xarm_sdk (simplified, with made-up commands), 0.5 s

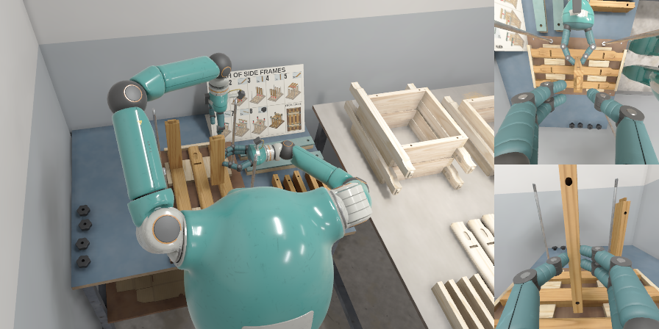R 449 -18 205, -2 100 1, 100 2 0, 13, tips 0 -19 145, 12 11 147, -12 11 146. L 447 12 383, 0 0 -100, -100 0 0, 30, tips 0 24 145, 12 -23 147, -12 -23 147. Base. Camera -523 226 1360, 62 -21 -76, -25 -97 7
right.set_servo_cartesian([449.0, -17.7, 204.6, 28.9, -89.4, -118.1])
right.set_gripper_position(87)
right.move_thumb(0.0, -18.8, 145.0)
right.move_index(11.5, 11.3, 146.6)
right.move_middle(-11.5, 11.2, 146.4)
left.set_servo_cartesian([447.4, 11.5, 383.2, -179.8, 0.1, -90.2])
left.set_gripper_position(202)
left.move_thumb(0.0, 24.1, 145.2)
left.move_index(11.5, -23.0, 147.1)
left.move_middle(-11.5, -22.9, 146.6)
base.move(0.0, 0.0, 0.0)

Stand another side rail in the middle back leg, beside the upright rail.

right.set_servo_cartesian([448.8, -17.8, 204.7, 42.9, -89.4, -132.0])
right.set_gripper_position(0)
right.move_thumb(0.0, 3.6, 135.2)
right.move_index(11.5, -6.1, 138.7)
right.move_middle(-11.5, -6.5, 137.8)
left.set_servo_cartesian([444.5, 13.6, 344.5, -179.6, -1.1, -89.1])
left.set_gripper_position(201)
left.move_thumb(0.0, 24.2, 145.2)
left.move_index(11.5, -22.3, 147.1)
left.move_middle(-11.5, -23.3, 146.5)
base.move(-0.1, 0.0, 0.0)
